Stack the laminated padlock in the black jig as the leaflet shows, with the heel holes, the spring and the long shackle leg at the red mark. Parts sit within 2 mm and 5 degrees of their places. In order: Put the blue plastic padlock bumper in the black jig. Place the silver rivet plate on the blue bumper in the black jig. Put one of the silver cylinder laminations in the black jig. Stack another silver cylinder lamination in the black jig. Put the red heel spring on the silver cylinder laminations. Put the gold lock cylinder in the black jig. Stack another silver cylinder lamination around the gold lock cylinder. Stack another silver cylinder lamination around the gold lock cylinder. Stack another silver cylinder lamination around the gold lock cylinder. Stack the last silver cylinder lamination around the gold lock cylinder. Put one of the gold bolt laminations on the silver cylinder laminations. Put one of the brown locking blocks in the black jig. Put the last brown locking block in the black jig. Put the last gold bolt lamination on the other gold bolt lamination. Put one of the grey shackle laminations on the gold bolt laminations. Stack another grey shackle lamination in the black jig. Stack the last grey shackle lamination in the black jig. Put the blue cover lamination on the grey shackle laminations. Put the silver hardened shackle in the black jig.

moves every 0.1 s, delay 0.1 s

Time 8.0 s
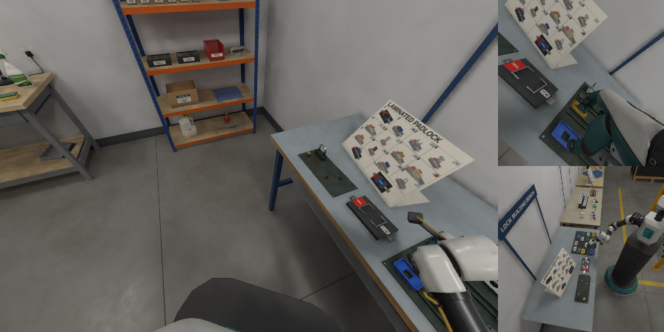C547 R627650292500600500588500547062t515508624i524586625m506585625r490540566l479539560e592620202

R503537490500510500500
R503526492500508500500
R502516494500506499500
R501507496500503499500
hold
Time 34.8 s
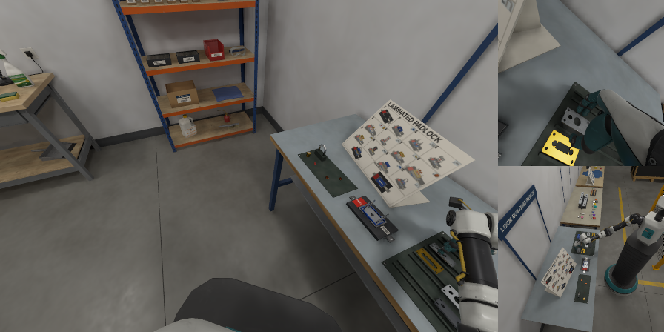C547 R666664304477597492591524533044t515517624i524576625m506576625r490540566l478539560e600612239

hold
hold
R499500500500500499500
R499504500
R499508500501499498500
R500510500501499497500
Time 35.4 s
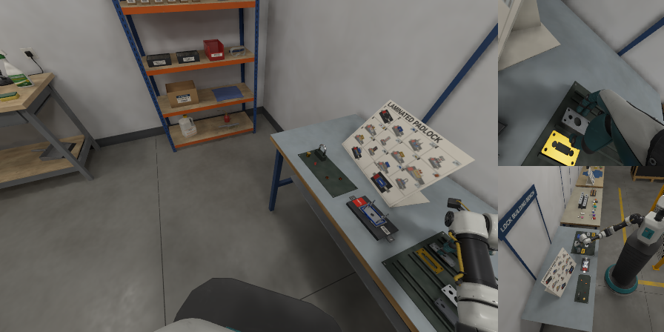C547 R666666304478597492591523534044t515517624i524576625m506576625r490540566l478539560e599613239

R499509499
R499506500
hold
hold
hold
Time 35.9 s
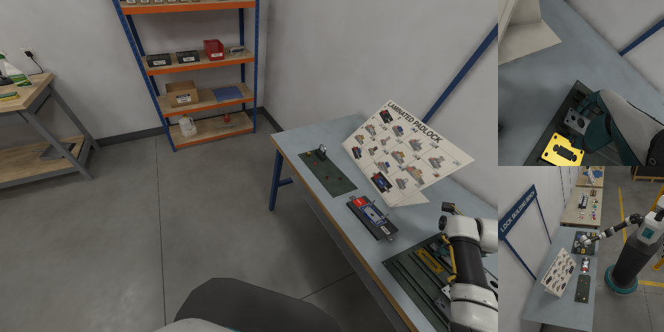C547 R667669304480598492592521534044t515517624i524576625m506576625r490540566l478539560e598614240

Rt500512500i500488500m500489500
hold
Rt500511500i500488500m500488500
Rt500503499i500500499m500498499l500500499
Rt501510497i499498498m500496497r500501498l501501498
Rt502517495i499495498m500493496r500500497l501500497
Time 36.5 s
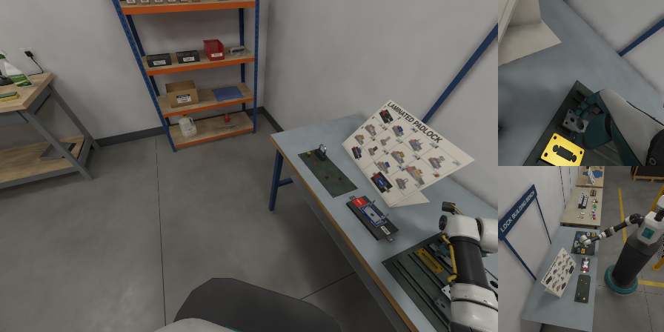C547 R667669304480598492592521534031t515523625i524568626m506570626r490540566l478539559e598614240

Rt502518495i499493498m500491496r500500497l501500497
Ri499492499m500490497r500500497
Ri499491498r500500497l501500498
Rt501516496m500489496r500500497l501500498
Rr500500497l500500498
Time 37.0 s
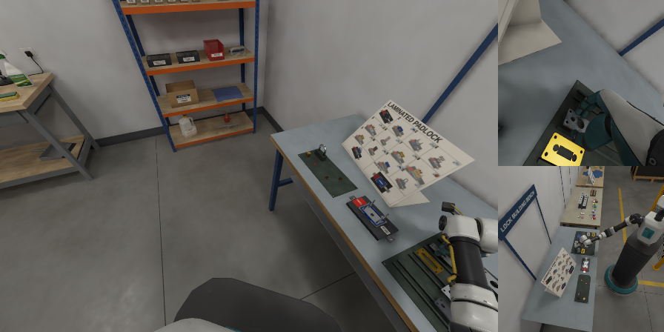C547 R667669304480598492592521534030t515525624i524568626m506571626r490540561l479539555e598614240

hold
R497495501r500501498l500501498
R494490503501500499500
R490483506501500498500
R485477510501500496500t502516496r500501498l500501499
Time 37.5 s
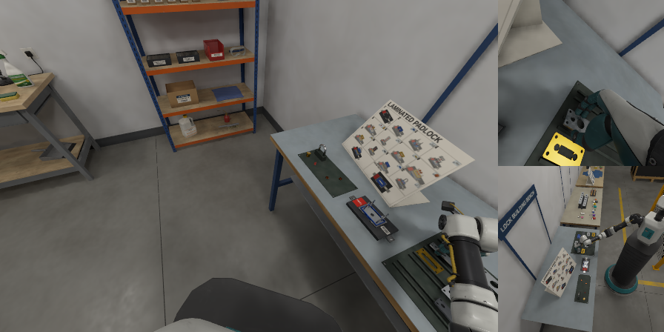C547 R665667305481598493592520534030t515525624i524568626m507571626r490541558l479540553e598615238

R479474514502500495500
R474474518502500494500
R470477522503500493500r499502499l500501499
R465480526503500492500
R461483528503500491500
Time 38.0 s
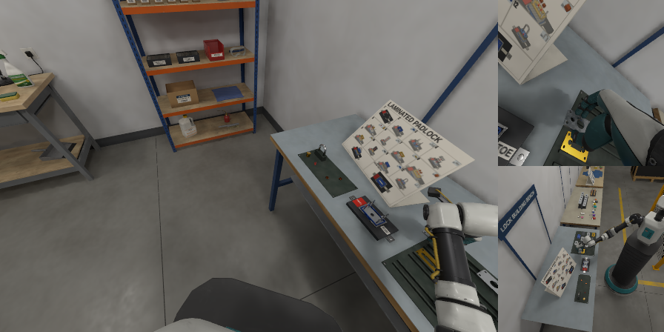C547 R654655314492600497593509535030t515525624i524568626m507571626r490543556l478542551e590620241

R458483531504500490500
R458485531504500490500
R458487531504500490500
R462491529503499491500
R466496525503499492500
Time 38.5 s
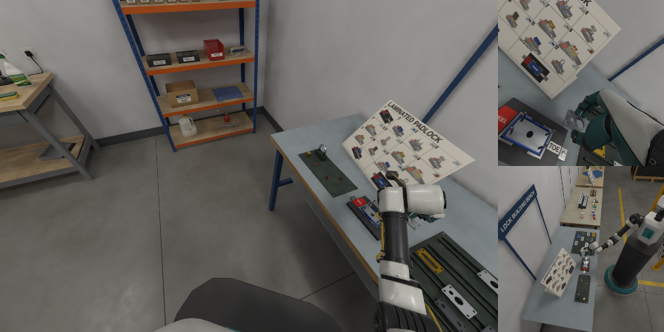C547 R636649329508600503594492534030t515525624i524568626m507571626r490543556l478542551e573626250

R472500520503500493500
R476502517503500494500t503516496m499488496
R482503513502500495500
R487503508501500497500
R492502504501500498500
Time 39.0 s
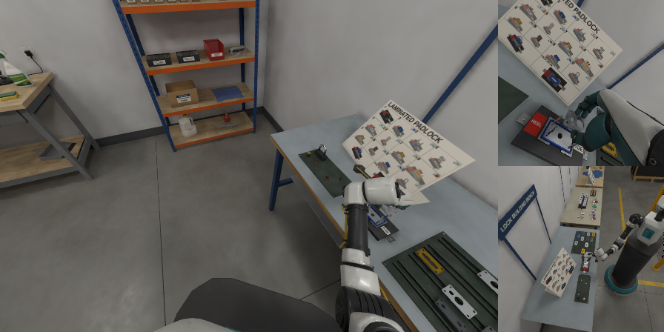C547 R623650340520598507592479534030t515525624i524568626m506571626r490543556l478542551e557628257

R496500502
hold
hold
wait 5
R499499498
R499501498499501499500
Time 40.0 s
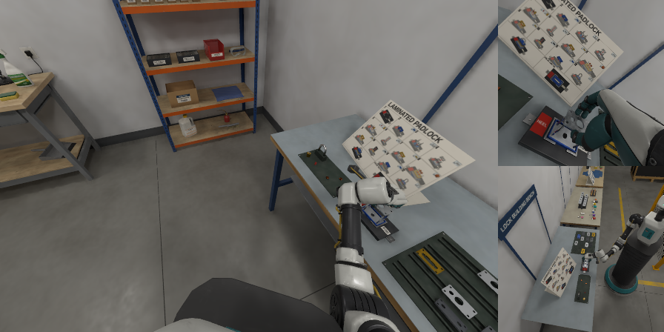C547 R621650341521597508591477534030t515525624i524568626m506571626r490543556l478542551e557628257

R499503498
R498504499
R498504499
R499504499
R499504499
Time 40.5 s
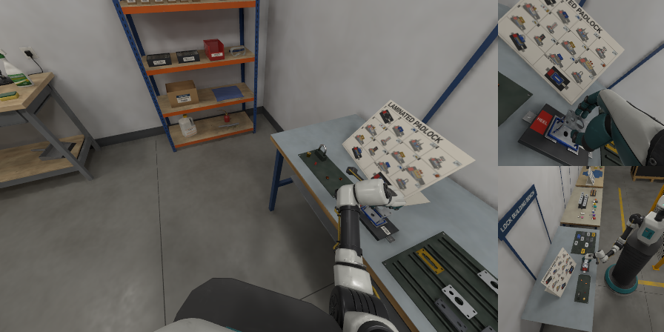C547 R621653341522597507591477533030t515525624i524568626m506571626r490543556l478542551e556628257

R499504499
R499504499
R499504499
R499504499
R499504499
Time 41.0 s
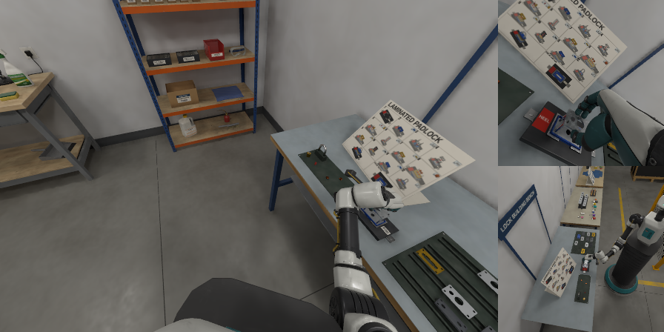C547 R622656341522597507591477533030t515525624i524568626m506571626r490543556l478542551e556628256

R499504499
R499503500
R499503500
R499504500
R499504499
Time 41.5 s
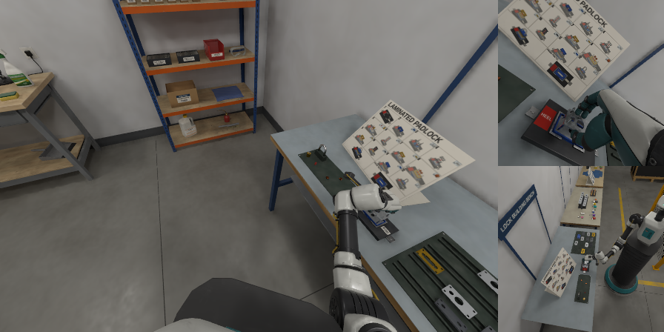C547 R622659341522597507591477533030t515525624i524568626m506571626r490543556l478542551e556629256

R499504499
R499504499
R498504499
R498504499
R498504500
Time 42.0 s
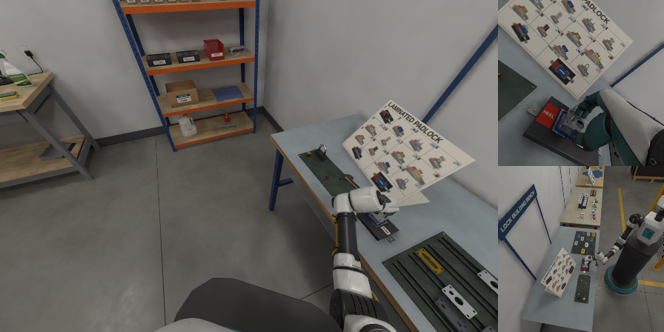C547 R622662341522597507591477533030t515525624i524568626m506571626r490543556l478542551e556629255

R499503500
hold
hold
hold
Rt501516496i499492498m500488495
Rt501513497i499493498m500490495
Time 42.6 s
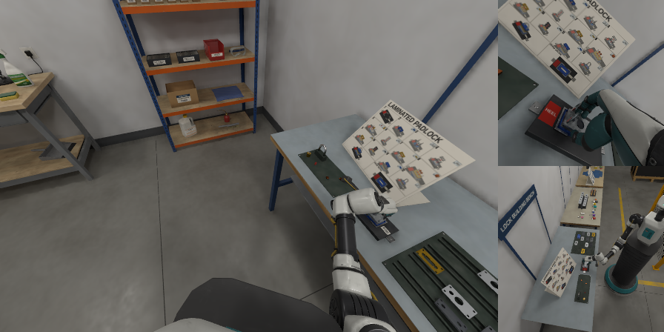C547 R622664341522597507591477533030t515525624i524568626m506571626r490543556l478542551e556629255

R499497499t500506499i500497499m500496498
Rt500499500i500501500m500501500
R499496499t500498500i500503500m500503500
Rt500496500i500505500m500505500
R499496499t500490500i500511500m500509500r500498504l501498502
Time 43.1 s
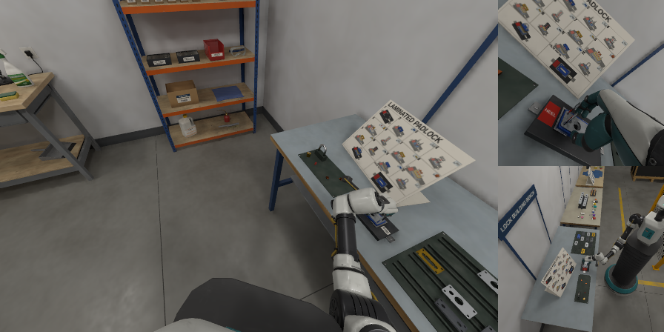C547 R622664341522597507591477533034t515523624i524570625m506573625r490543556l478542551e556629255

R499496499r500499504l500499502
R499491499r500498507l500498505
R500485498
R505475495499498500500r500500503
R510469491498496501500r500500502l501500502
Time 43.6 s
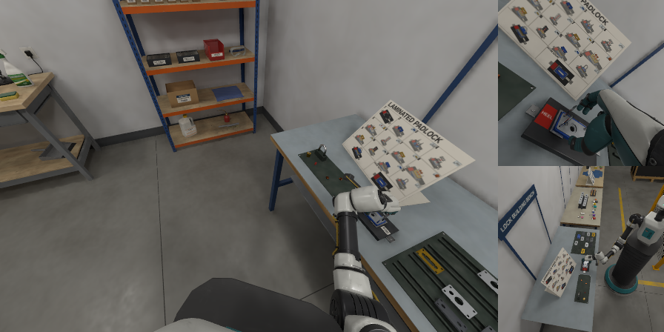C547 R623658340522597507591477534052t515513624i524580625m506581626r490541563l478539556e557629255

R517468487498494502500r500500502
R522475482498493502500l501500502
R529484476497491502500r500500501l500500502
R534494472497489503500r500500501
R539501469497488504500
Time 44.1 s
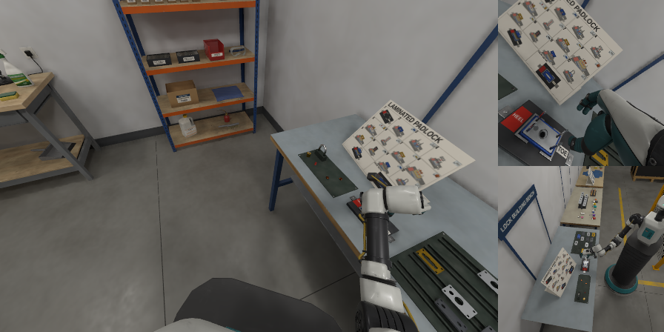C547 R636648330517598505586483548053t515513624i524580625m506581626r490541566l478539559e572628246

R542504467497487504500
R544505465496486504500
R544505465497486505500
R544505466497486505500
R542506467498486505500
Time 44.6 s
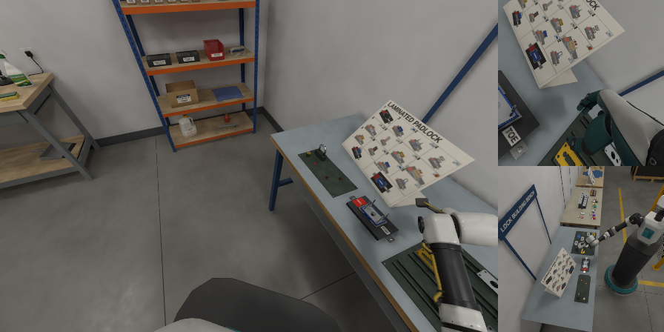C547 R658652313508600502572493569053t515513624i524580625m506581626r490541566l478539559e598617224

R539505469498488504500
R534505472499489504500
R528504477499491503500
R523502481500493503500
R516500487500495502500
